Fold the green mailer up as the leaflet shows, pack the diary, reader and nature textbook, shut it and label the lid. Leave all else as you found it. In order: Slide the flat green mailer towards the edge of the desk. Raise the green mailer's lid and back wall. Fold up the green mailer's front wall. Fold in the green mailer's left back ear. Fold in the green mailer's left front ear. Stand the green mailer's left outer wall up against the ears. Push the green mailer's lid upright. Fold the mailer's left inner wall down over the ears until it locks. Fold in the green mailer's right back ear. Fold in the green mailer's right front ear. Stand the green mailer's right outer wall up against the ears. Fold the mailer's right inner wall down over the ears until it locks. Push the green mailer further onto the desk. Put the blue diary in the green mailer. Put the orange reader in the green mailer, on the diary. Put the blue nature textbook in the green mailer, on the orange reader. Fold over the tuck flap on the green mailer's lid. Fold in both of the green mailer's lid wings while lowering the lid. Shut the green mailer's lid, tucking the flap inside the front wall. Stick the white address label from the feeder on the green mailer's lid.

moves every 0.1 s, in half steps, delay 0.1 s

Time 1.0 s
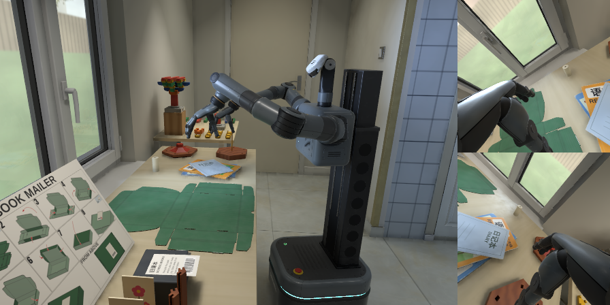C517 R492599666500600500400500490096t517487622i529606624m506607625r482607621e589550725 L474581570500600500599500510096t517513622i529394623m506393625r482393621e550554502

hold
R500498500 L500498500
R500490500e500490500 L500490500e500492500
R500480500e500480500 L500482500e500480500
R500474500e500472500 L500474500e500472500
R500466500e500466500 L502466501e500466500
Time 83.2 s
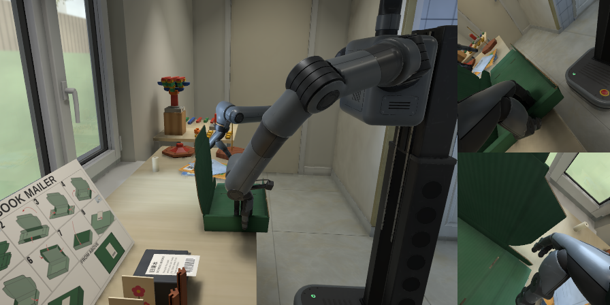C517 R492610564537593497407537506086t517495624i528597625m506598625r483598621e582556596 L515629472497598481486481403010t517465622i525438624m506439625r486442618e543514408

L497440500498498499500i500498500r500499500
L488454499494492501500
L480476497492488501500t500502500m500498500r500499501
L475492496490488500500t500503501m500498500r500497502
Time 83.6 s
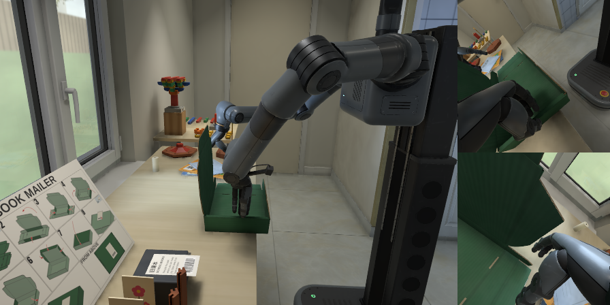C517 R492610564537593497407537506086t517495624i528597625m506598625r483598621e582556596 L514620471497598478490478403013t517466622i525436624m506437625r486440618e543506408

L477504498490488500500t500504501r500496502
L485514496494492501500i500499501r500496501
L495520496497496500500t500502501r500497501
L501520496
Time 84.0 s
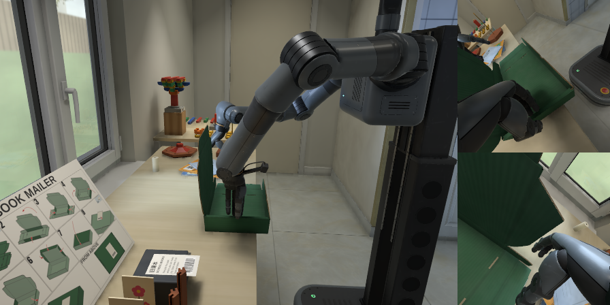C517 R492610564537593497407537506086t517495624i528597625m506598625r483598621e582556596 L509621471499596473497473404018t517470623i525436625m506435625r486436620e540504412

L501518496500500500500
hold
hold
hold
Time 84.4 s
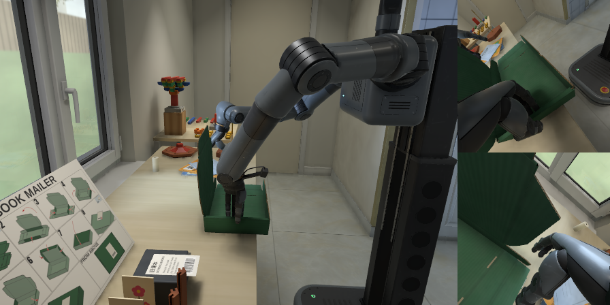C517 R492610564537593497407537506086t517495624i528597625m506598625r483598621e582556596 L510624470499596472497472404020t517471624i525435625m506435625r486435621e540507413

L500500500
hold
L500492500
L502478501
L518474496
L549478492
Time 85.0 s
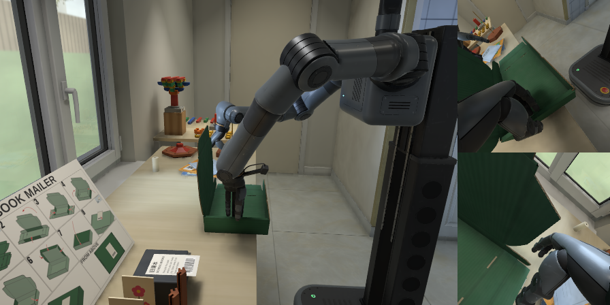C517 R492610564537593497407537506086t517495624i528597625m506598625r483598621e582556596 L511621470499596472497472404020t517471624i525435625m506435625r486435621e541503412

L564488491
L566500489
L549512492
L522522494
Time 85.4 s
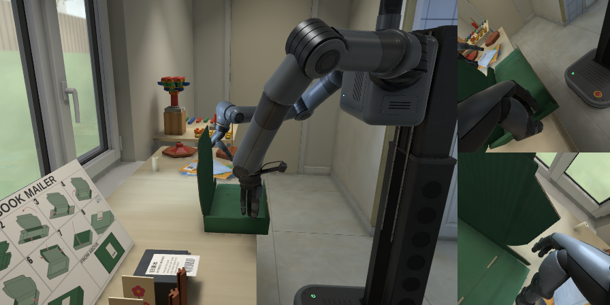C517 R492610564537593497407537506086t517495624i528597625m506598625r483598621e582556596 L524620468499596472498472404019t517471624i525435625m506436624r486435621e542498409

L506526495
L503528492
R498500499501500498500 L503526490m500493504
hold
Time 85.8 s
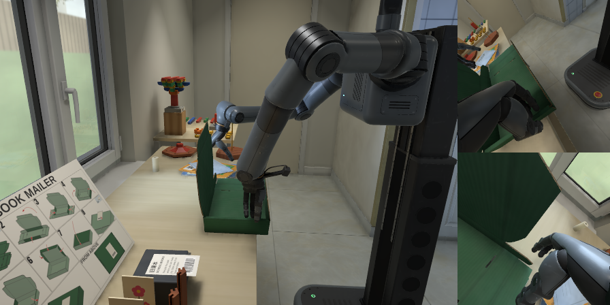C517 R492610564537593497407537506086t517495624i528597625m506598625r483598621e582556596 L524622468498596473498473404015t517471624i525435625m506445619r486435621e542500409

Lm500486507
Lm500483508
Lm500481509
Rt500504500i500495500m500495500r500495500 L503508492m500479510
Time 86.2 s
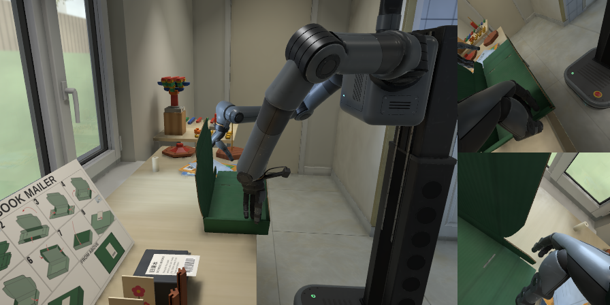C517 R492610564538593497408538506086t517495624i528597625m506598625r483598621e582556596 L524623468498596473498473404014t517471624i525435625m506445618r486435621e542501409

L503496492m500477511
L489488492500502497500m500478510
Rt500499500i500499500m500500499 L466484489504502498500m500479508
Rt500506501i500495501m500498500 L442482497508502499500
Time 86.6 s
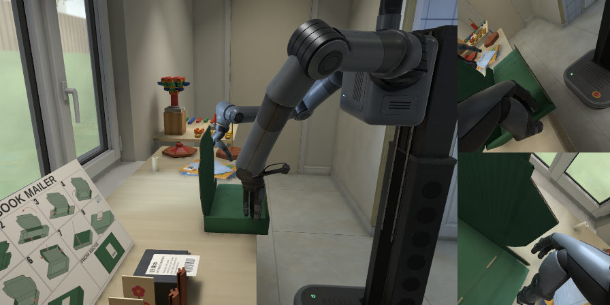C517 R492610564538593497408538506077t517499624i528592625m506593625r483593621e582556596 L523620467499596473497473404021t517471624i525435625m506432626r486435621e543499408

Rt500501500i500499500m500499500 L432488504508504499500
Rt500504500i500498500m500498500 L443492529506504499500m500498501
Rt500511500i500494500m500496500 L473492562503502500500m500512497
Rt500498499i500502500m500501500 L496494585m500515496
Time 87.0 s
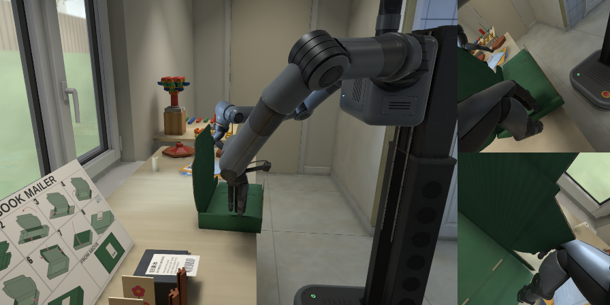C517 R492610564538593498408538506072t517502624i527590625m506591624r483593621e582556596 L511617471499598479494479402028t517471624i525435625m506419630r486435621e544504407

Rt500497499 L506500592m500514495
L508522579
L506554552
L504570528
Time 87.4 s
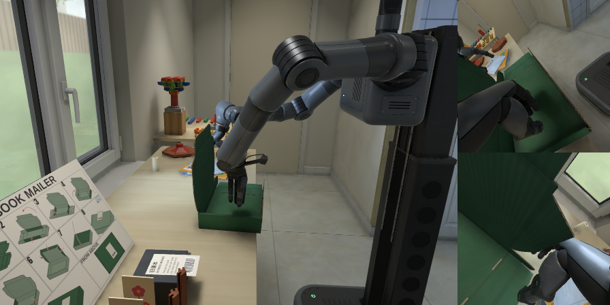C517 R492610564538593497408538506074t517502623i528592625m506592624r483593621e582556596 L511620489499598478494478403020t517471624i525435625m506434625r486435621e537506420

L502564514
L500550503502500501500
L500536497
L502528494
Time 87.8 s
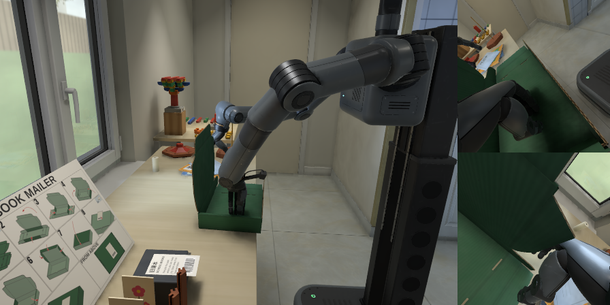C517 R492610564538593497408538506075t517501623i528592625m506593624r483593621e582556596 L512634492499598479494479402019t517471624i525437624m506435625r486435621e537519426

L500522490
L499524484i500496501
hold
Li501494502m500498501
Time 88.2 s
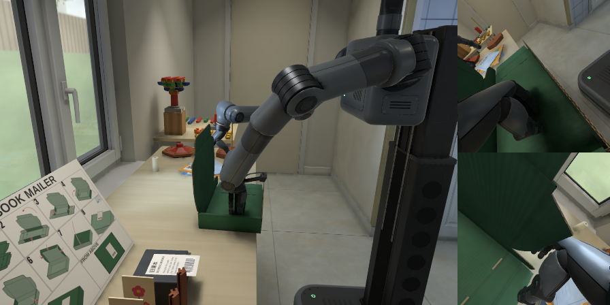C517 R492610564538593497408538506075t517501623i528592625m506593624r483593621e582556596 L512634492499598481494480402017t517471624i525439623m506436624r486435621e538521425

Li501494502
Lt500501500i501493502m500497501
Li501492503
Lm500497502
R494502498 Li501491503
R492504497
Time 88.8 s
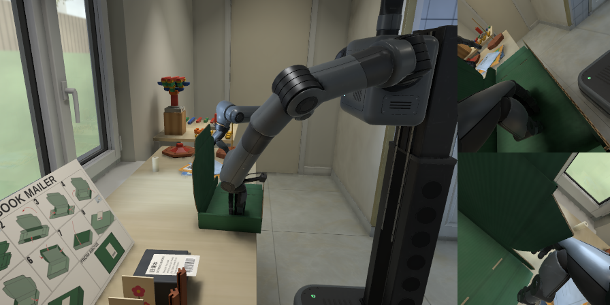C517 R492610564538593497408538506075t517501623i528592625m506593624r483593621e582556596 L512634492499598481494481402019t517472624i525438624m506435624r486435621e538521425

Li501491503
R496502499 Li501490503
hold
R494502501 Li501489502
R490514507500502500500 Li501489502
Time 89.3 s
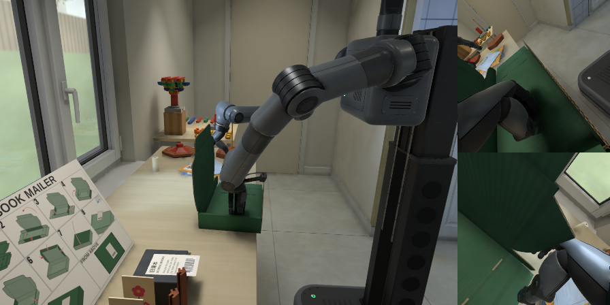C517 R492610564538593497408538506075t517501623i528592625m506593624r483593621e581556596 L512634492499598481494481402019t517472624i525437624m506435625r486435621e538521425

R486528512500504500500 Li501488502
R490554510500504500500 Lm500498501
R500576503 Li501488502
R522566497 Li501487502
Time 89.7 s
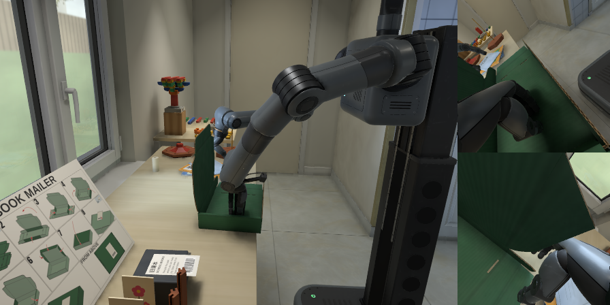C517 R491619566537593496408538508075t517501623i528592625m506593624r483593621e581557594 L512634492499598481494481402020t517472624i525437624m506435625r486435621e538521425

R542540494e538510513
R551518486 Li501487503
R553506480 Li501487503
R547500468
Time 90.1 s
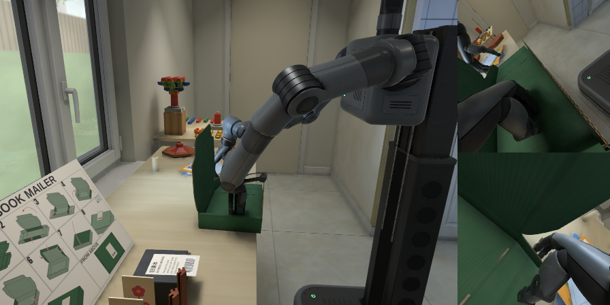C517 R500626564537593497407537508075t517501623i528593625m506593624r483593621e588560595 L512634492499598481494481402020t517472624i525436624m506434624r486435621e538521425

R539500459 Li501486503
R529502452500500503500
R519504449501500508500 Lm500499502
R511508453501500518500i500498500 Li501485503
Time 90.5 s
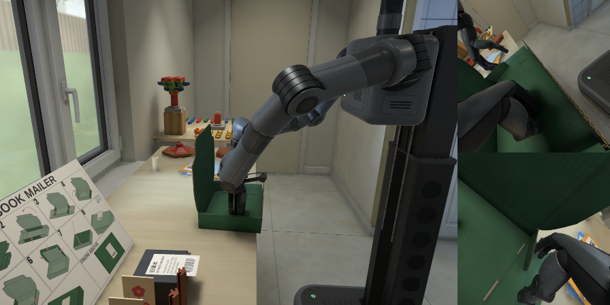C517 R509626555534594497407535509075t517501623i528593625m506593624r483593621e595562596 L512634492499598481494481402020t517472624i525436624m506434625r486435621e538521425

R501512456504500528500
R493514457504500528500
R484512455502500521500
R470510457500500513500 Li501484503m500500501
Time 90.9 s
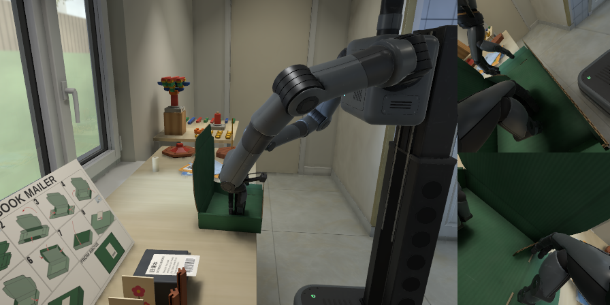C517 R509628545516599499402516509074t517501623i528591625m506593624r483593621e601566593 L512634492498598481494481402020t517472624i525436624m506434625r486435621e538521425

R459506461
R473500482
R499492504i500501500
R522470524 Li501483503
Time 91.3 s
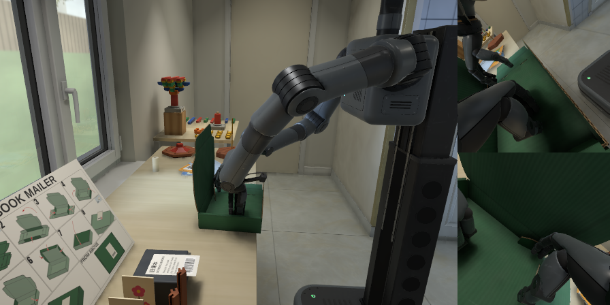C517 R504628539512599499401512509074t517501623i528591625m506592625r483593621e597568587 L512634492499598481494481402020t517472624i525436625m506435625r486435621e538520424

R535446537500498500500e535482547
R537436538500496500500e536476552
R537438533500494500500e537472548 Li502483502m500499500
R556464532500486500500
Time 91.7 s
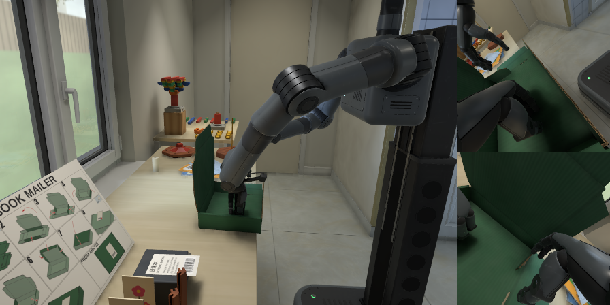C517 R512615546511599499401511508075t517501623i528592625m506593624r483593621e604565596 L512634492499598481494481402020t517472624i525436625m506435625r486435621e538521424

R579492532500476500500 Lm500500499
R592508534500472500500 Li502483502
R593512536500472500500 Li502482502
R595512534500474500500
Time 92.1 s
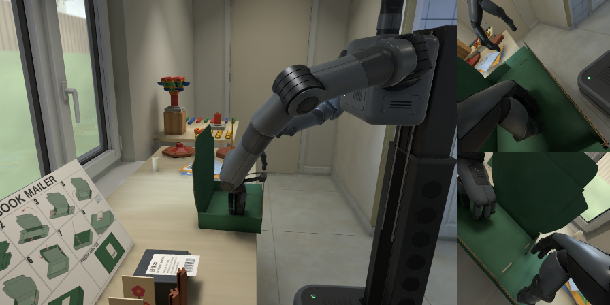C517 R530613554510600501401510490075t517501623i528592625m506593624r483593621e620556607 L512634492499598481494481402020t517472624i525435624m506435624r486435621e538521424

R593512533500474500500
R588518529500476500500e565418534
R579526522500480500500
R554548511500488500500
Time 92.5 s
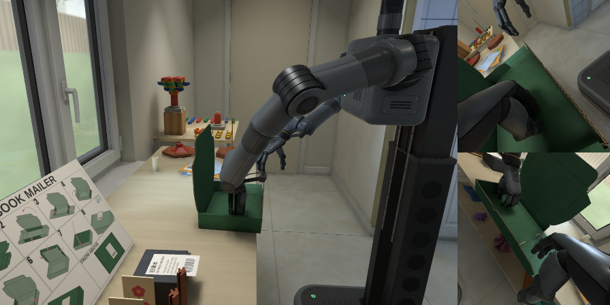C517 R553617561508600502405508470075t517501623i528592625m506593624r483593621e640536617 L512634492499598481494481402020t517472624i525435624m506435624r486435621e538521424

R526568505
R489560504
R458538506 Li502483503
R440520503
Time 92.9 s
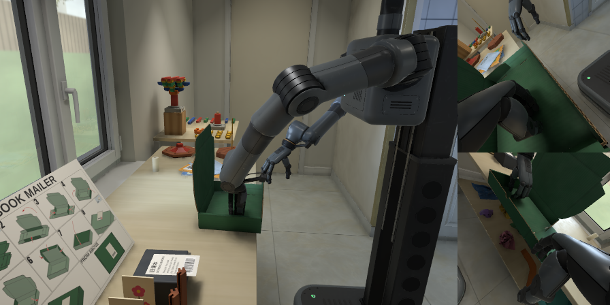C517 R554628562508600502405508468075t517501623i528592625m506593624r483593621e642540614 L512634491499598481494481402020t517472624i525435624m506435624r486435621e538521424

R434508498
R437500487
R441498475
R451498463
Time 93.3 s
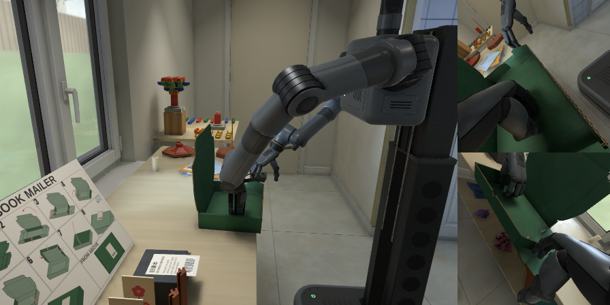C517 R541629560508600503405509469074t517501623i528592625m506592625r483593621e632547613 L512634492499598481494481402020t517472624i525435624m506435624r486435621e538521424

R459500454
R473500447
R486502442i500501500
R503502440
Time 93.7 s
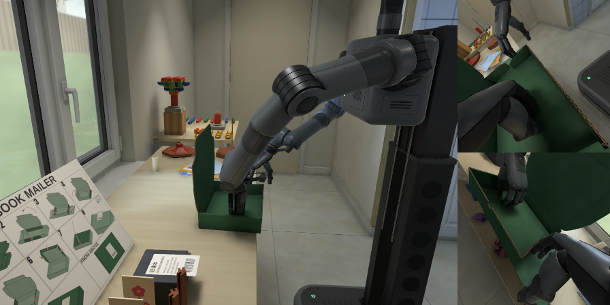C517 R534629550508600503406509468074t517501623i528592625m506593624r483593621e624555608 L512634492499598481494481402020t517472624i525435624m506435624r486435621e538521424

R517502440
R527504451 Li501483503
R531504466
R506498495 Li501484503
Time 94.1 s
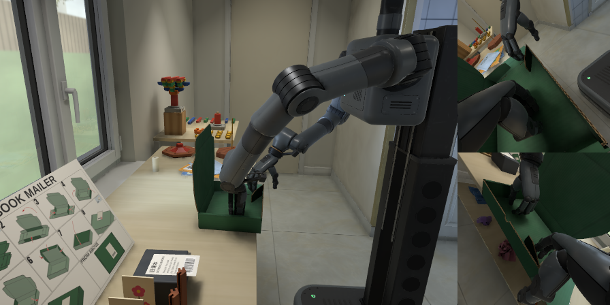C517 R539629538508600503405508468075t517501623i528592625m506593624r483593621e625561602 L512634492499598481494481402020t517472624i525435624m506435624r486435621e538521424

R478488523
R461466541
R463444545e473460545
R477440538e480458543
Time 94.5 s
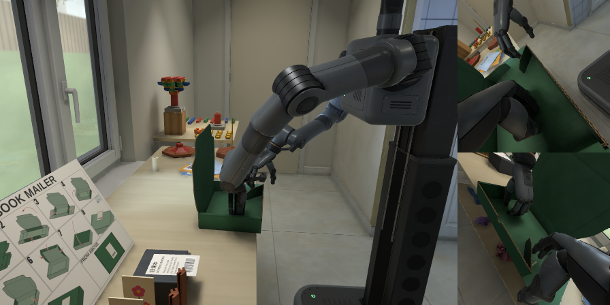C517 R535623543508600503405508469075t517501623i528593625m506593624r483593621e624559604 L512634492499598481494481402020t517472624i525436624m506435624r486435621e538521424

R486446525e493468530
R493468512e499482514
Re499494504
hold
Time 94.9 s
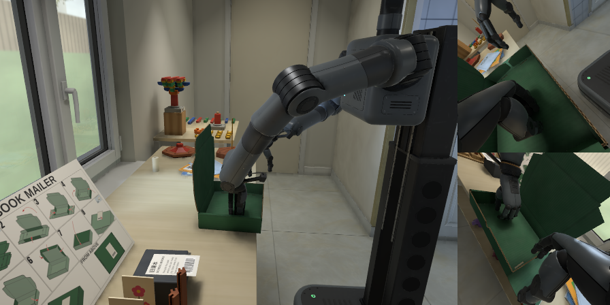C517 R533613548508600503405508469075t517501623i528593625m506593624r483593621e622552611 L512634492499598481494481402020t517472624i525436625m506435624r486435621e538521424

hold
Li502483503
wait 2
R496504502 Li502482503
hold
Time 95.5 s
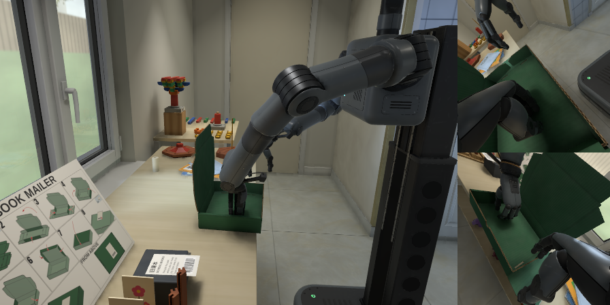C517 R533614548508600503405508469075t517501623i528593625m506593624r483593621e622552611 L512634492499598481494481402020t517472624i525436625m506435624r486435621e538521424

hold
hold
R502508514498502506500t500506500i500496500m500495500r500495500 Li502481502
R509514532498504516500t500512500i499490500m500489500r501489500
